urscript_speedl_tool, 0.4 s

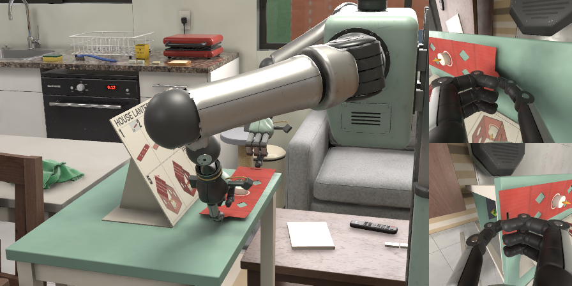R 126 577 1791, -14 86 -48, -25 -50 -83, 0, tips 0 -1 145, 23 11 108, 0 11 108, -23 11 108. L 3 573 1375, 15 87 48, -24 50 -83, 0, tips 0 0 145, 23 -11 108, 0 -11 108, -23 -11 108. Base. Camera 597, -1 27 96, 100 2 0

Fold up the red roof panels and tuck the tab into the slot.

speedl(in_tool([0.000, 0.016, -0.024, 0.00, 0.00, 0.00]), a=5) # right
rq_move(255) # right
set_thumb([0.000, 0.000, 0.000]) # right
set_index([0.000, 0.000, 0.000]) # right
set_middle([0.000, 0.000, 0.000]) # right
set_ring([0.000, 0.000, 0.000]) # right
speedl(in_tool([0.003, -0.018, -0.018, 0.00, 0.00, 0.00]), a=5) # left
rq_move(255) # left
set_thumb([0.000, 0.000, 0.000]) # left
set_index([0.000, 0.000, 0.000]) # left
set_middle([0.000, 0.000, 0.000]) # left
set_ring([0.000, 0.000, 0.000]) # left
set_base([0.000, 0.000, 0.000])
